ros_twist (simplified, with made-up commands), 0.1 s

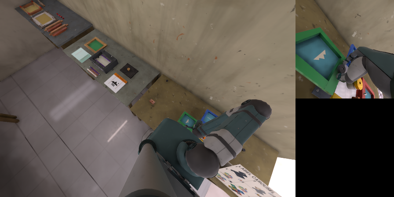R 358 -68 943, 0 -19 -98, 100 1 0, 22, tips 15 21 124, 16 72 125, 6 43 74. Base. Camera -18 210 1912, 27 24 -93, 66 -75 0

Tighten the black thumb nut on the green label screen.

twist: {linear: {x: 0.000, y: 0.000, z: 0.000}, angular: {x: 0.00, y: -0.02, z: 0.01}}
gripper: {position: 0.018}
thumb: {thumb_x: 0.001, thumb_y: 0.048, thumb_z: 0.000}
index: {index_x: -0.008, index_y: -0.030, index_z: 0.000}
middle: {middle_x: 0.000, middle_y: 0.000, middle_z: 0.000}
cmd_vel: {linear: {x: 0.000, y: 0.000}, angular: {z: 0.00}}
